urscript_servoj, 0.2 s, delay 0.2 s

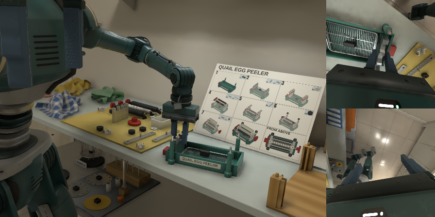R joints 12 116 13 117 -55 99 -150, 303 -373 1243, 0 0 -100, 0 -100 0, 110. L joints 59 61 -79 113 70 -82 -52, 395 271 908, 0 1 -100, -97 25 0, 24. Torso joints 475. Base. Camera 481 -707 1304, -14 95 -28, 99 16 4
servoj([0.2057, 2.0241, 0.2282, 2.0402, -0.9657, 1.7340, -2.6163]) # right
rq_move(0) # right
servoj([1.0373, 1.0612, -1.3740, 1.9651, 1.2227, -1.4235, -0.9147]) # left
rq_move(200) # left
set_torso([0.475])
set_base([0.000, 0.000, 0.0000])

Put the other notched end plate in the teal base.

servoj([0.2067, 2.0245, 0.2286, 2.0411, -0.9650, 1.7343, -2.6153]) # right
servoj([1.1085, 1.1402, -1.3088, 2.0578, 1.3223, -1.5200, -0.9291]) # left
rq_move(186) # left
set_base([0.000, 0.000, -0.0003])
